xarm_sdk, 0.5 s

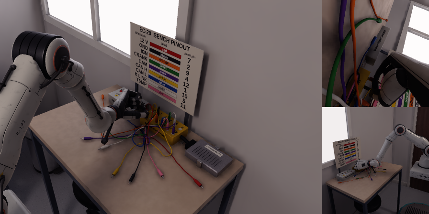R 807 228 73, 84 -47 -27, 48 88 -2, 0, tips 25 54 154, 26 79 156, 9 64 89, -14 61 79, -32 60 72. Base. Camera 66 -432 778, 65 51 -57, 65 -76 6
arm.set_servo_cartesian([806.6, 227.9, 73.0, -176.3, 74.1, 154.7])
arm.set_gripper_position(0)
arm.move_thumb(24.6, 53.9, 153.8)
arm.move_index(26.0, 78.7, 156.3)
arm.move_middle(9.1, 63.8, 89.0)
arm.move_ring(-14.3, 61.0, 79.4)
arm.move_little(-31.6, 59.6, 72.0)
base.move(0.0, 0.0, 0.0)

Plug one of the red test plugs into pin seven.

arm.set_servo_cartesian([808.3, 227.6, 75.7, -177.5, 72.1, 153.6])
arm.move_thumb(24.8, 51.9, 154.0)
arm.move_index(25.9, 79.7, 156.3)
arm.move_middle(9.1, 63.7, 89.1)
arm.move_ring(-14.5, 61.5, 78.8)
arm.move_little(-31.1, 59.7, 71.7)
